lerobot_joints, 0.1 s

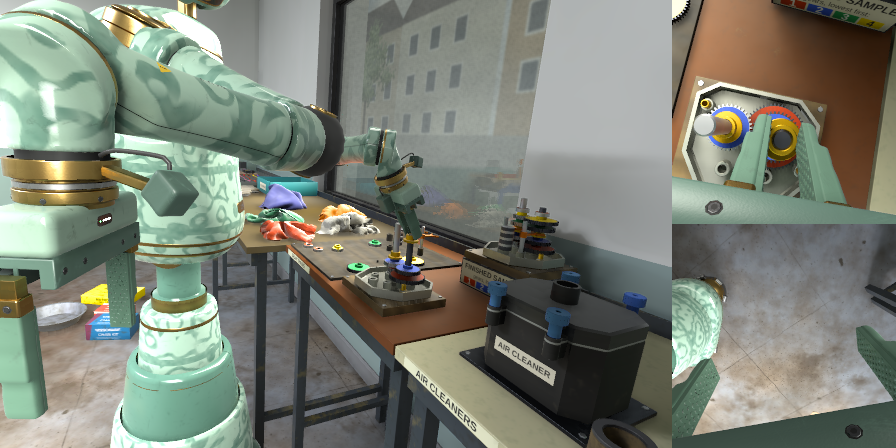R joints 70 14 97 117 67 123 6, 141 -580 165, 0 0 -100, 0 -100 0, 110. L joints 67 -8 -76 65 67 -115 -53, 540 -53 152, 46 19 -87, 38 -93 0, 22. Torso joints 442. Base. Camera 322 -858 338, 5 98 -21, 100 -4 6
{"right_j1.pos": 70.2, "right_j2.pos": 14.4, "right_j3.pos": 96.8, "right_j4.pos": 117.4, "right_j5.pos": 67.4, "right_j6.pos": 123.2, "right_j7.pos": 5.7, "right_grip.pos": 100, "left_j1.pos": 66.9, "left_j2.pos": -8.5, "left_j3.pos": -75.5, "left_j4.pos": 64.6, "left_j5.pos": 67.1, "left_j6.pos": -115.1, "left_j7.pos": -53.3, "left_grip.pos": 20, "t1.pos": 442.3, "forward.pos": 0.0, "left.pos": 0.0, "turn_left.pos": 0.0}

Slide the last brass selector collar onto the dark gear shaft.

{"right_j1.pos": 70.2, "right_j2.pos": 14.4, "right_j3.pos": 96.9, "right_j4.pos": 117.4, "right_j5.pos": 67.4, "right_j6.pos": 123.2, "right_j7.pos": 5.7, "right_grip.pos": 100, "left_j1.pos": 65.6, "left_j2.pos": -8.7, "left_j3.pos": -76.9, "left_j4.pos": 62.8, "left_j5.pos": 64.6, "left_j6.pos": -111.5, "left_j7.pos": -54.7, "left_grip.pos": 0, "t1.pos": 442.4, "forward.pos": 0.1, "left.pos": -0.1, "turn_left.pos": 0.0}
